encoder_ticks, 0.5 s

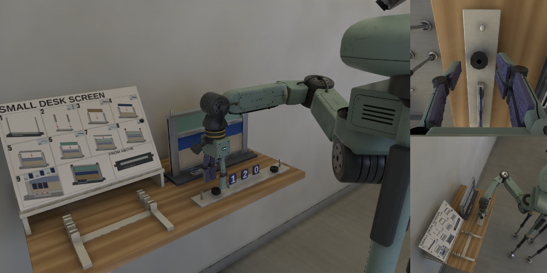R joints 44 103 -84 123 -76 88 -10, 602 131 862, 0 0 -100, 100 0 0, 53. Torso joints 611. Base. Camera -51 633 1310, 77 -54 -34, -59 -81 -3
2545,3215,1093,3447,1180,3053,1930,53,611,0,0,2048

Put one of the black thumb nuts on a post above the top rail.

2542,3194,1051,3458,1139,3028,1937,46,611,0,0,2048
